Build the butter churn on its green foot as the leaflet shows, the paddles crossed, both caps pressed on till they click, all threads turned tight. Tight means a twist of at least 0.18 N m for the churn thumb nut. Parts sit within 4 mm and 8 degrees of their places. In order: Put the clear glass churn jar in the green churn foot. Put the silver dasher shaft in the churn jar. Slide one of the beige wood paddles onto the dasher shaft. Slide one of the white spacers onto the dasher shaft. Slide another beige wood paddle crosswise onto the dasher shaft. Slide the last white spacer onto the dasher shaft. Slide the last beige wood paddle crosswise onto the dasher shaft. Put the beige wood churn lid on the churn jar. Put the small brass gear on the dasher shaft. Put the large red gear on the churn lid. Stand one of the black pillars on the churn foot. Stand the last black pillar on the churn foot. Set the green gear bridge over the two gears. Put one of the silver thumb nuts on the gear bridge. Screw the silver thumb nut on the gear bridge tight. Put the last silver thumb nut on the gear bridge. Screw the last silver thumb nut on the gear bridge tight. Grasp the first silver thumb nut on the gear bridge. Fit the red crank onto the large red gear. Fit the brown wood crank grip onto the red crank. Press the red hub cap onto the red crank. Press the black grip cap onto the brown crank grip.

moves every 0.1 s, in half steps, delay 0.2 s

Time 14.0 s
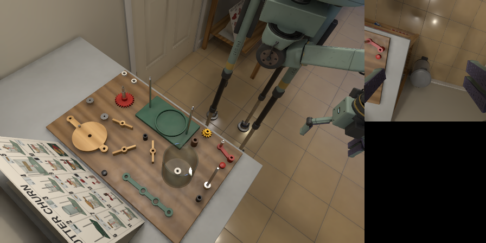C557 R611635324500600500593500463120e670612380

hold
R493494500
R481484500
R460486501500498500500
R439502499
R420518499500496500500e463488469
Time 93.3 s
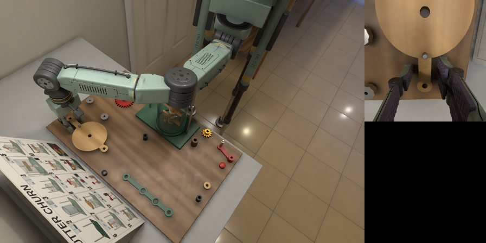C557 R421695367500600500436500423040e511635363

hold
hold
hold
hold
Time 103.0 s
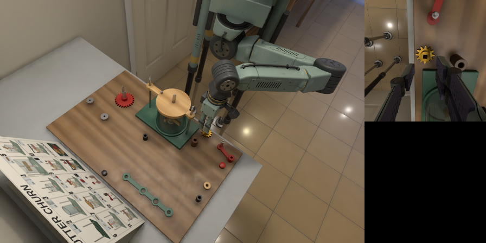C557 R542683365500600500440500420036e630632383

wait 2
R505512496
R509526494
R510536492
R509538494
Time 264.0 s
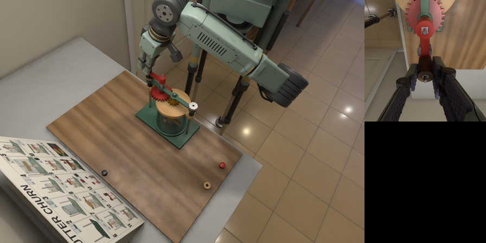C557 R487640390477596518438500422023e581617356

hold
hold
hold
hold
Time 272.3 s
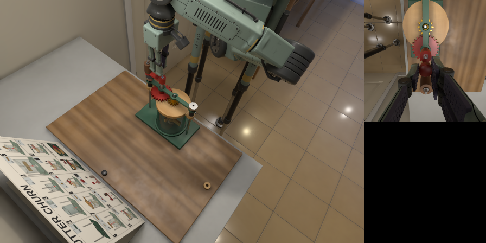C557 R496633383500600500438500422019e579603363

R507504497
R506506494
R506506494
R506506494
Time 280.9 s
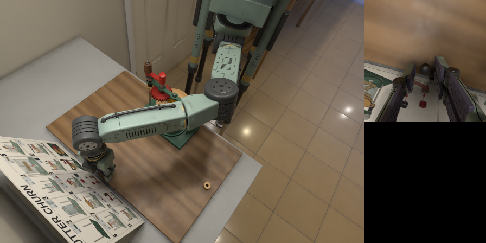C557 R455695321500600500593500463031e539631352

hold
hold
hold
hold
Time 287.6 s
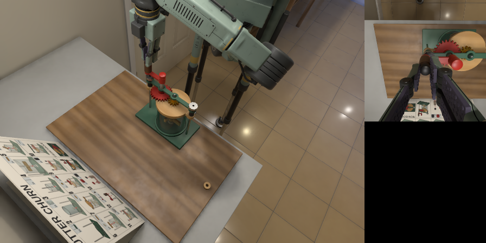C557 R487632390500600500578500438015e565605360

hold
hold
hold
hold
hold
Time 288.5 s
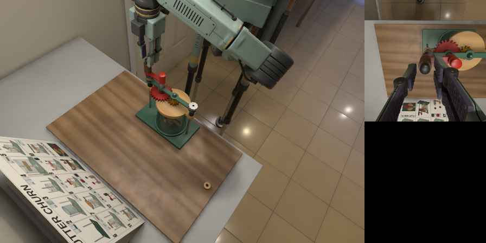C557 R487631390500600500578500438032e565604360

R518470521
R533482535
R538492538
R530496531
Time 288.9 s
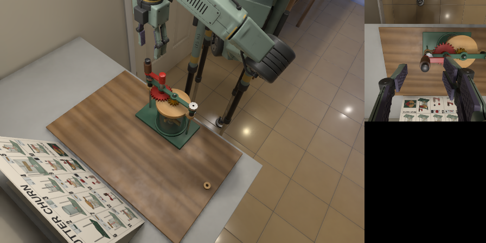C557 R490623394500600500578500438059e565601362

R518500521
R506500509
hold
hold
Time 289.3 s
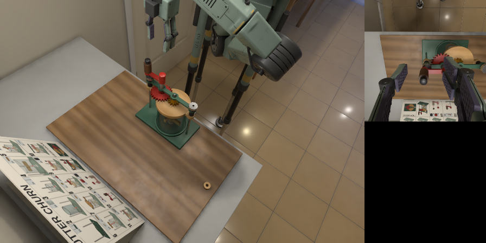C557 R496622400500600500578500438060e568600363

hold
hold
hold
hold
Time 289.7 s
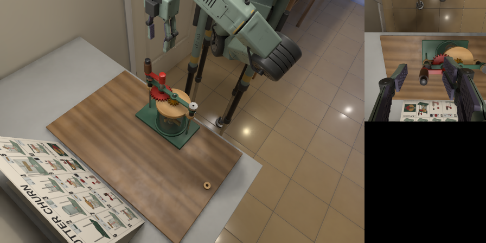C557 R496622400500600500578500438060e568600363

hold
hold
hold
hold
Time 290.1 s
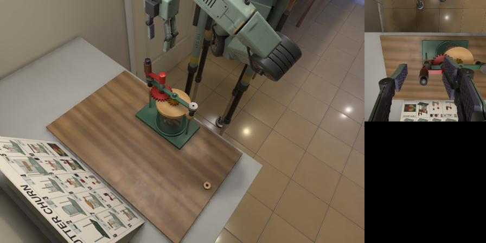C557 R496622400500600500578500438060e568600363

done
